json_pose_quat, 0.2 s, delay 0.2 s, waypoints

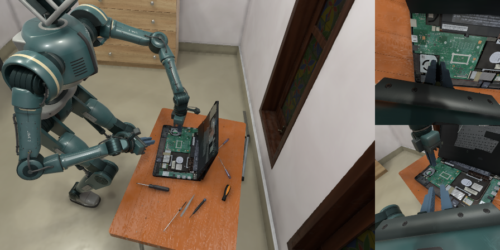R 397 -60 133, 51 72 -48, 82 -58 0, 14. L 503 115 64, 1 0 -100, -2 -100 0, 9. Base. Camera 685 -828 1069, -11 70 -71, 98 20 5
{"right": {"position": [0.397, -0.060, 0.133], "rotation": [0.237, -0.763, -0.395, -0.454], "gripper": 0.014}, "left": {"position": [0.503, 0.115, 0.064], "rotation": [0.002, -1.000, 0.008, -0.005], "gripper": 0.009}, "base": [0.000, 0.000, 0.000]}

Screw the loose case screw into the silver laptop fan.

{"right": {"position": [0.398, -0.060, 0.133], "rotation": [0.238, -0.762, -0.395, -0.455]}, "left": {"position": [0.503, 0.118, 0.062], "rotation": [0.005, -0.943, 0.334, -0.002], "gripper": 0.000}}
